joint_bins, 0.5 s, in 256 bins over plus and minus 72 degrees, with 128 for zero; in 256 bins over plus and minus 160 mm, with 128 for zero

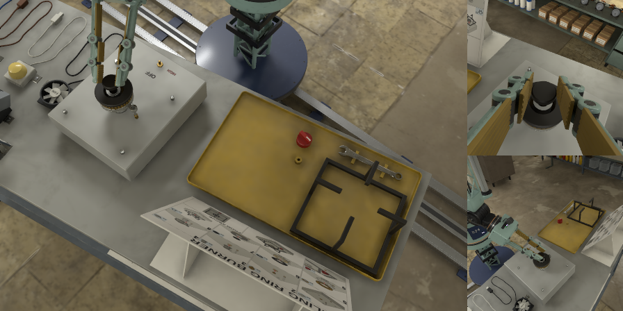R joints 3 37 144 -33 -54 0, 729 115 992, 69 41 -60, 50 -87 -1, 38. Torso joints 149. Camera 1026 701 1833, -34 -26 -90, -64 77 2

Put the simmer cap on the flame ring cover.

128 129 128 130 128 127 1 128
